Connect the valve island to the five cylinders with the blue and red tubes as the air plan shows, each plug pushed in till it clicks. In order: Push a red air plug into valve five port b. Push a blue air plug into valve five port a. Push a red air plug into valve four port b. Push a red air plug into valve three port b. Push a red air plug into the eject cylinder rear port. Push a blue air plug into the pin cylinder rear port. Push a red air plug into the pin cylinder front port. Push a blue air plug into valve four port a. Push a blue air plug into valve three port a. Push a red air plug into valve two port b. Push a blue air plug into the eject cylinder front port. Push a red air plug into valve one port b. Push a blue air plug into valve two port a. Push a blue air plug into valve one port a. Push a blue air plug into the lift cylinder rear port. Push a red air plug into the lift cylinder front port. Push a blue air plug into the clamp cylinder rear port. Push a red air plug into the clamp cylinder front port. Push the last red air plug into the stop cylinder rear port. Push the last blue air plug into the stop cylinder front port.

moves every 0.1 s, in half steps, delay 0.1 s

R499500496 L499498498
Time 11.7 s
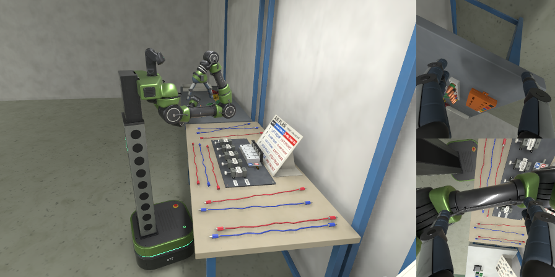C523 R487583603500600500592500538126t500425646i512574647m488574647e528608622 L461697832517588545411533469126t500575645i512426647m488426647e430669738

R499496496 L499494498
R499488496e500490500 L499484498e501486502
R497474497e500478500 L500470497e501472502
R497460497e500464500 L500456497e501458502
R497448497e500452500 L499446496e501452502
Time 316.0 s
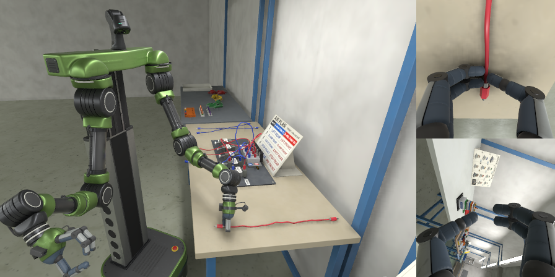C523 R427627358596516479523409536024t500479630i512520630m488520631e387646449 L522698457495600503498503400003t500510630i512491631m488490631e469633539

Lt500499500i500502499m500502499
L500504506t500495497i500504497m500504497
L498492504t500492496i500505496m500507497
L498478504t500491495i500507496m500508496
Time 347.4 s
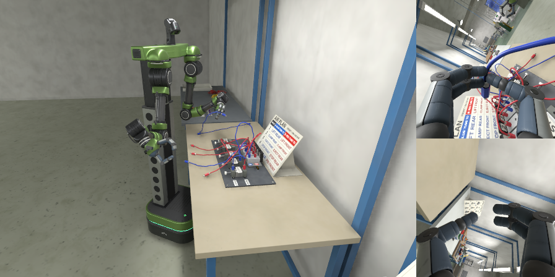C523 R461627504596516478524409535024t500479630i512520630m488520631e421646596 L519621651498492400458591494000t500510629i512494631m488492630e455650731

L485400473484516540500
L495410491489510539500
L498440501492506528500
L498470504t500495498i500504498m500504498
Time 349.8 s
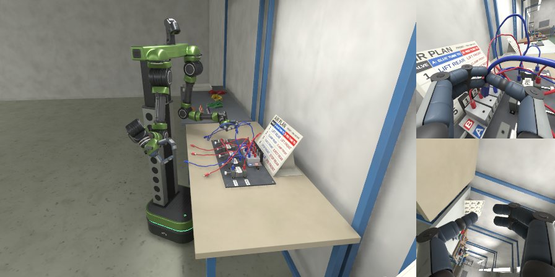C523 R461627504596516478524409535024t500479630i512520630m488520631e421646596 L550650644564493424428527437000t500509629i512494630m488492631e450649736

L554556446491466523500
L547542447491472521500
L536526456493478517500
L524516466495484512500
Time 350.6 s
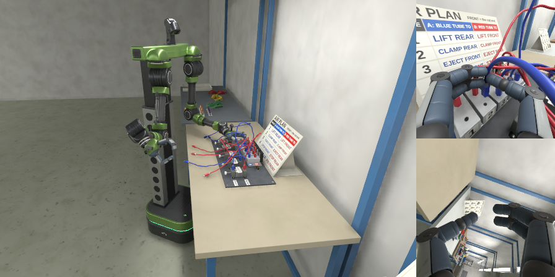C523 R461627503596516478524409535024t500479630i512520630m488520631e421646596 L564664631583503445445509417000t500510629i512494630m488492631e463651733

hold
hold
L500500503500498500500t500496498
hold
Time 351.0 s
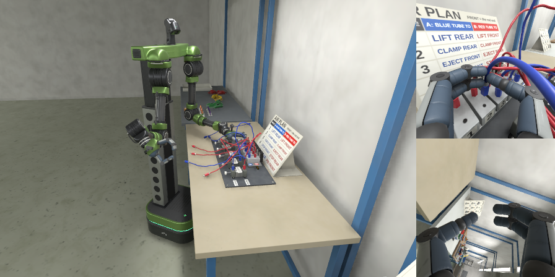C523 R461627503596516478524409535024t500479630i512520630m488520631e421646596 L565664630584504445445508417000t500510630i512494631m488492631e463651732

L498498504
hold
hold
hold
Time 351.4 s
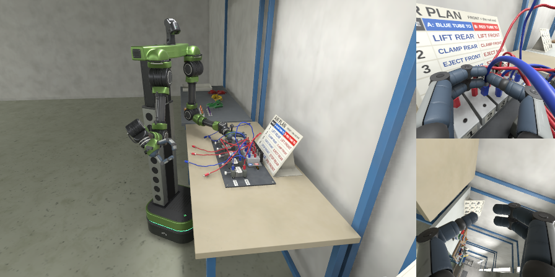C523 R461627503596516478524409535024t500479630i512520630m488520631e421646596 L565664630584504446446508416000t500510630i512494631m488492631e463651732

hold
L500500503
L498504504499500508500
L500508506502500517500
L500512506504500523500
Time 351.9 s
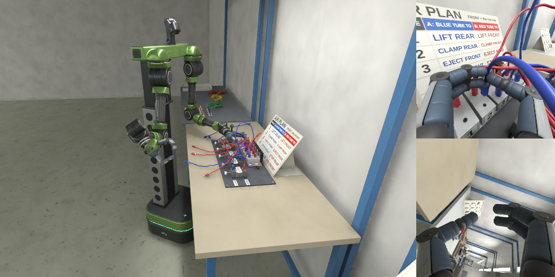C523 R461627503596516478524409535024t500479630i512520630m488520631e421646596 L565665630584505446446508416000t500510630i512494631m488492631e463651732

L500512506504500523500
L500512506
L498510504
L500510503500500503500
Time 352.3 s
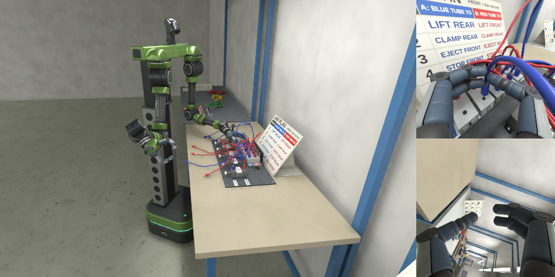C523 R461627503596516478524409535024t500479630i512520630m488520631e421646596 L565667631583516446445502417000t500510630i512494631m488492631e463651732

L500512503
L500514503
L498512504
L498508504
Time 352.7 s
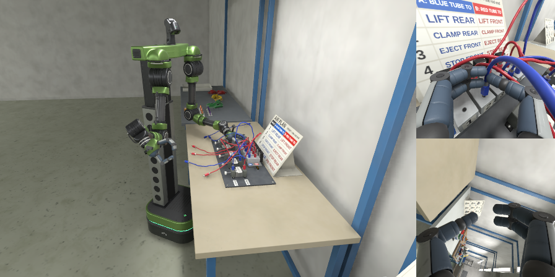C523 R461627503596516478524409535024t500479630i512520630m488520631e421646596 L565670631582517446445502417000t500510630i512494631m488492631e463651732

Li500503498m500503498
Lt500495497i500504498m500504498
hold
Lt500494496i500505498m500505497
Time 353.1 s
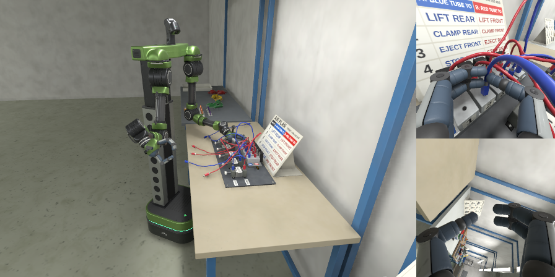C523 R461627504596516478524409535024t500479630i512520630m488520631e421646596 L565670631582517446445502417000t500510630i512494630m488491631e463651732

Lt500493496
Lt500493495i500506497m500506496
L498508504498498501500m500506497
L498514504
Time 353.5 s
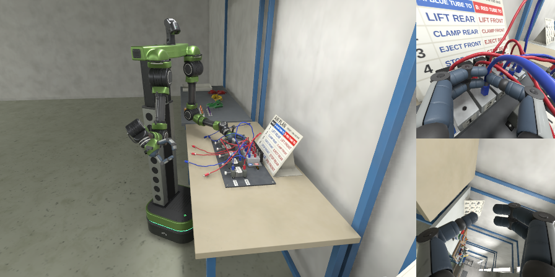C523 R461627504596516478524409535024t500479630i512520630m488520631e421646596 L565670631582517446445502417000t500509629i512494630m488492631e463651732

L497520503
L497522503t500493496
L497524503
L497526503
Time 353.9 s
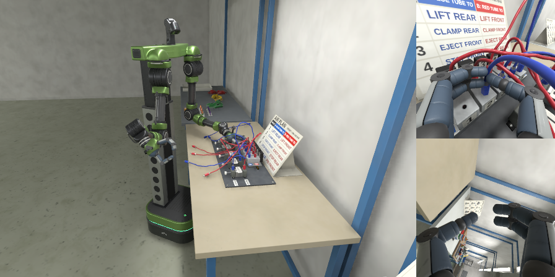C523 R460627504596516478524409535024t500479630i512520630m488520631e421646596 L565672631583517447446501416000t500509629i512495630m488492631e463651732

L498524501
L497516503
L497508503
L497500503
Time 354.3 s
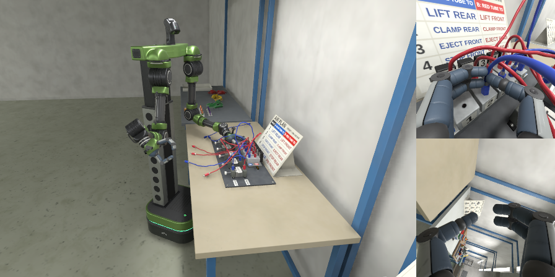C523 R460627504596516478523409535024t500479630i512520630m488520631e421646596 L565673631583516447446501416000t500509629i512495630m488492631e464651732

L497494503
L497490503
L497490503
Lt500495497i500504498m500504497
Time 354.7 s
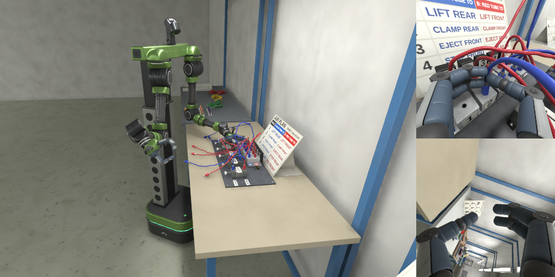C523 R461628503596516478524409535024t500479630i512520630m488520631e421646596 L565673631583518447446501416000t500509629i512495630m488492631e463651732

L497492503t500496498i500503499m500503498
Lt500495497m500504497
Lt500494496i500504498m500505497
hold
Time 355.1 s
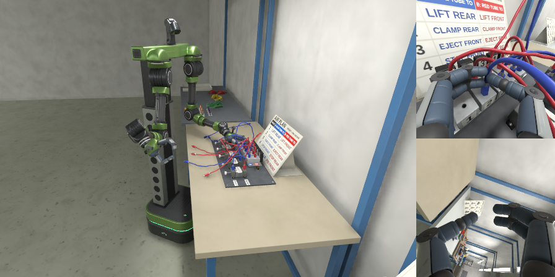C523 R461627503596516478524409535024t500479630i512520630m488520631e421646596 L565672631583517447446501416000t500510630i512494630m488492631e463651732

L495496504t500498497i500500498m500501498
L492496507t500504499i500494500m500495499
L489496509t500507500i500490501m500492500
L486498512t500508501i500490501m500492501
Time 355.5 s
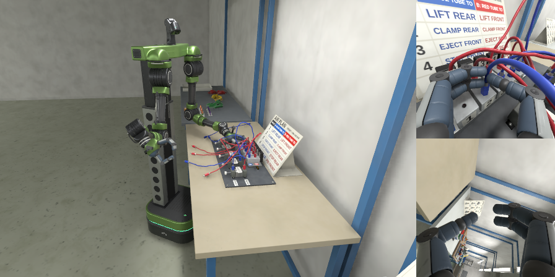C523 R461627503596516478524409535024t500479630i512520630m488520631e421646596 L564672631583517447446501416002t500511628i512492630m488491630e463651733

L479498515i500494501
L473494526503502500500t500504500i500495500m500496500
L469490553512506495500t500504500i500496500m500496500
L467486581522512489500
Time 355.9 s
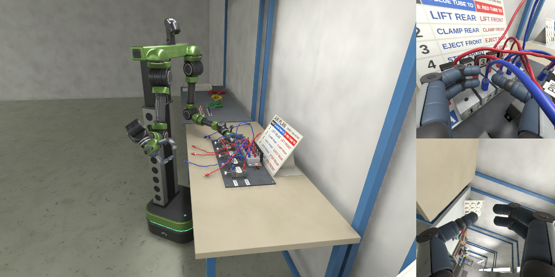C523 R461627503596516478524409535024t500479630i512520630m488520631e421646596 L561671634583518446445501416018t500518629i512483631m488483631e460650735

L468480601531514484500
L471474607537516481500
L474466604538516480500
L480456599540514482500
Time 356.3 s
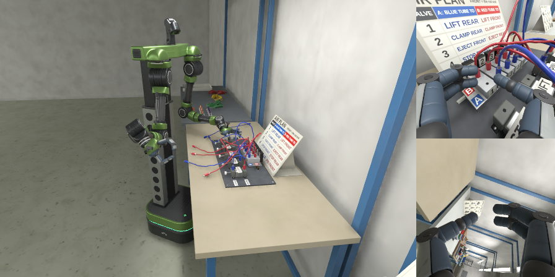C523 R461627504596516478524409535024t500479630i512520630m488520631e421646596 L555668650580520443439520423024t500521629i512480631m488480631e448648740

L490440590538514480500
L501424584540514479500
L514414578540514479500
L526416576540514479500
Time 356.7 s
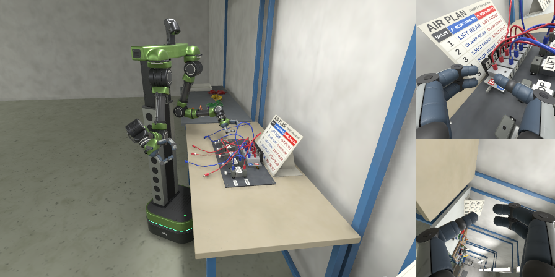C523 R461627504596516478524409535024t500479630i512520630m488520631e421646596 L553658666577524440437545437024t500521629i512480631m488480631e440646736

L535438578540514482500
L545468583540514482500
L552496588541514483500
L556518589541516483500
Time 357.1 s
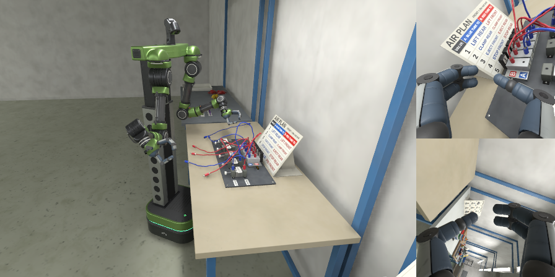C523 R461627503596516478524409535024t500479630i512520630m488520631e421646596 L558647679574530440438566456024t500521629i512480631m488480631e447649729

L557532588539516485500
L557542588541516486500
L557548588541516486500
L556550589542516488500
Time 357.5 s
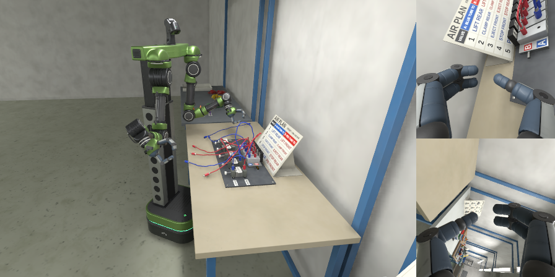C523 R461627504596516478524409535024t500479630i512520630m488520631e421646596 L568652695572537441443579480024t500521629i512480631m488480631e459651726

L554550591542518488500
L551548590543518489500
L551544593542518490500
L550538594542518493500
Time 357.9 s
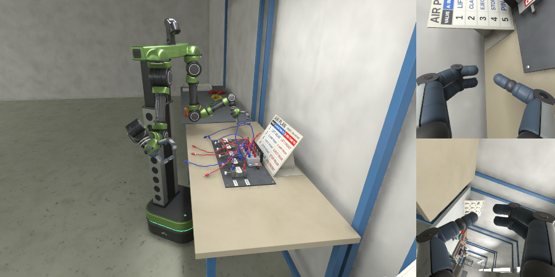C523 R461627504596516478524409535024t500479630i512520630m488520631e421646596 L578661711568546443449585508024t500521629i512480631m488480631e470651727

L547532597541520496500
L542526598541520499500
L539520601543520500500
L536512601542520503500
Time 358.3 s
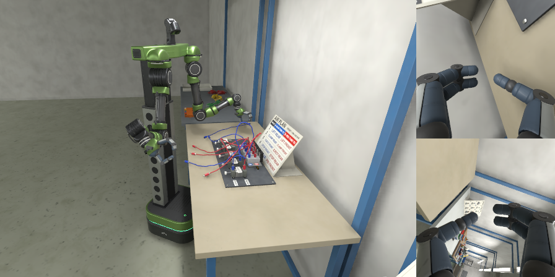C523 R461627504596516478524409535024t500479630i512520630m488520631e421646596 L586668728563558448454582535024t500521629i512480631m488480631e481651730

L533506603542520506500
L528500603542520509500
L523498604540518513500
L517496602540518516500
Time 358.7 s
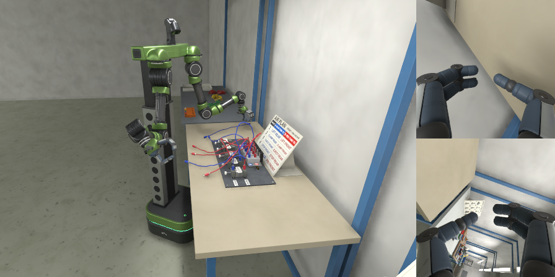C523 R461627504596516478524409535024t500479630i512520630m488520631e421646596 L592670746555572457458568560024t500521629i512480631m488480631e492648734

L512494600538516520500
L505492598538516523500
L499494594538514526500
L493498590535514528500
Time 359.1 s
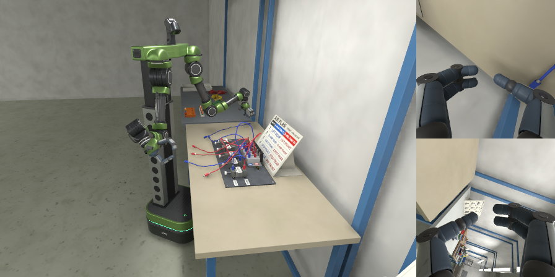C523 R461627504596516478524409535024t500479630i512520630m488520631e421646596 L594669765541586470460547579024t500521629i512480631m488480631e503644739

L488510584533512529500
L484524580532510531500
L482540568529508531500
L483550557525508526500
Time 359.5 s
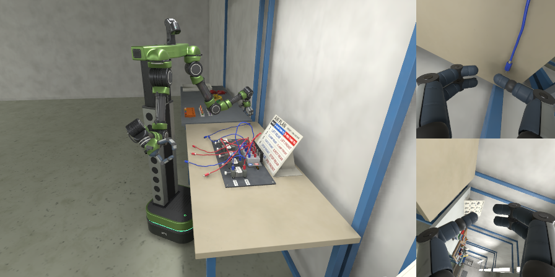C523 R461627504596516478524409535024t500479630i512520630m488520631e421646596 L592671780523596486460522589024t500521629i512480631m488480631e510641743

L486548541520506520500
L488538529515506514500
L492520515
hold
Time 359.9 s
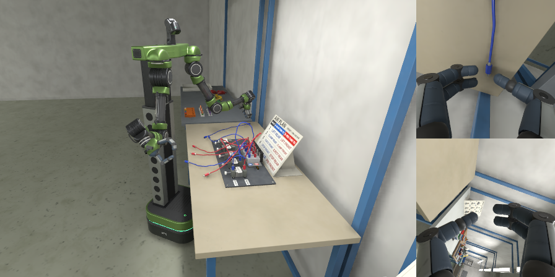C523 R461627504596516478524409535024t500479630i512520630m488520631e421646596 L590680789509600498462505593024t500521629i512480631m488480631e512639743

L498500501503500500500
L497500500
hold
L497506500t500496500i500504500m500503500
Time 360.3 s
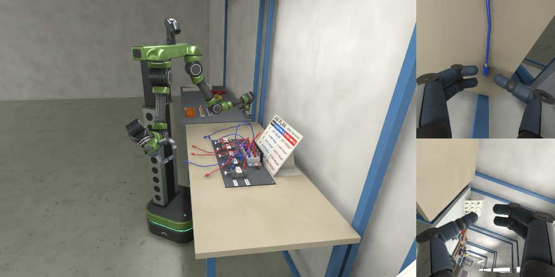C523 R461627504596516478524409535024t500479630i512520630m488520631e421646596 L589681790507600500463502593024t500521629i512480631m488480631e512639743

L497526500498498501500t500498499i500502499m500502499
L497548500t500497500i500503500m500503500
L497562500497496503500t500498499i500502499m500502499
L497566500t500495498i500504499m500504499
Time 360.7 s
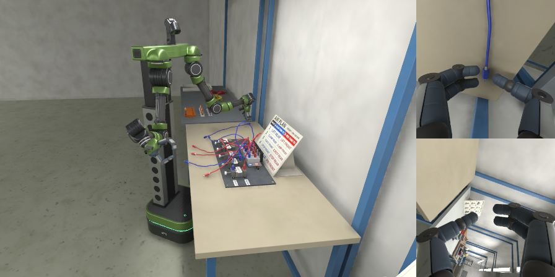C523 R461627504596516478524409535024t500479630i512520630m488520631e421646596 L589685790507600500462503593020t500519629i512482631m488482630e512640743

L497558500498498501500t500499500i500501500m500501500
L497550500t500497499i500502499m500502499
L498532501t500497502i500504501m500504501
L498518501
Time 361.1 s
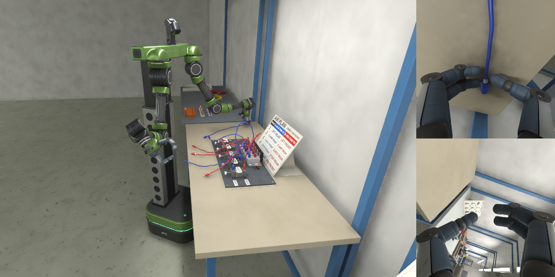C523 R461627504596516478524409535024t500479630i512520630m488520631e421646596 L589696790505600499461503592014t500516628i512485630m488485630e512640743

Lt500497501i500504501m500504501
Lt500496501i500505500m500505500
Lt500496501i500505500m500505500
Lt500496501i500506500m500505500
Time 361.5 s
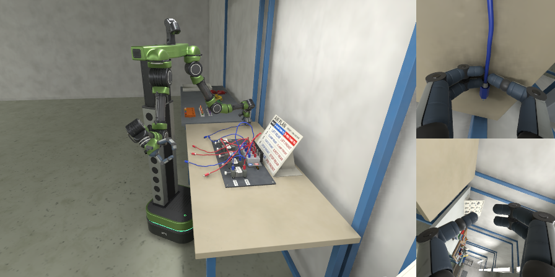C523 R461627504596516478524409535024t500479630i512520630m488520631e421646596 L589698790506600499461503592005t500511629i512490631m488489631e512639743

Lt500501500i500506499m500500499
Li500507499
Lt500497499i500503498m500503498
L497502500t500494498i500504497m500506498
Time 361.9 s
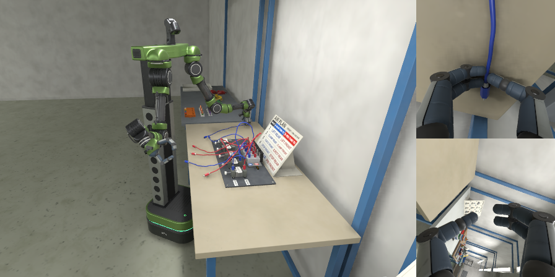C523 R461627504596516478524409535024t500479630i512520630m488520631e421646596 L589698790506600499461503592003t500511629i512493632m488490631e512639743

L497492500t500491496i500505496m500508497
L497478500t500491495
L498454501
L498442501
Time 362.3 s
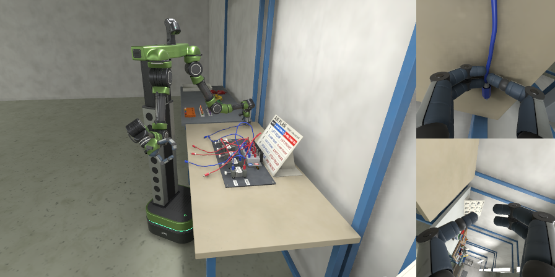C523 R461627504596516478524409535024t500479630i512520630m488520631e421646596 L589697790505600499461503592001t500510629i512493632m488492631e512640743

L497456500
L497478500
L498494501
hold
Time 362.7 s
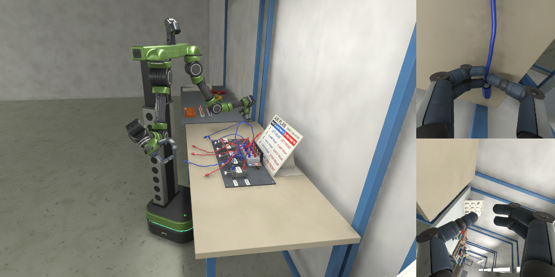C523 R461627504596516478524409535024t500479630i512520630m488520631e421646596 L589689789506600499461503592001t500510629i512493631m488492631e512640743

hold
hold
L482474494493498492500
L467450486484494485500
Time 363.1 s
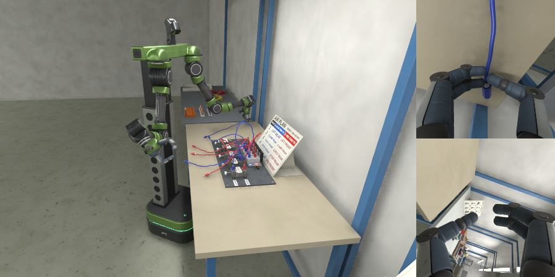C523 R461627504596516478524409535024t500479630i512520630m488520631e421646596 L589689790506600499461503592001t500510629i512493631m488492631e512639743

L458428473476492476500
L460420460471492472500
L467426444468490469500
L477440427465490469500
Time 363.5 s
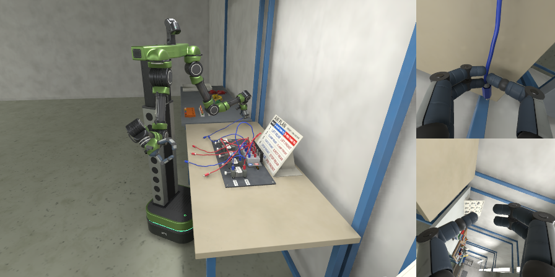C523 R461627504596516478524409535024t500479630i512520630m488520631e421646596 L583678785519597488459519589000t500510629i512493631m488492631e504643742

L486462417464490470500
L493480409464490470500
L496494403462488474500
L496498398462486477500
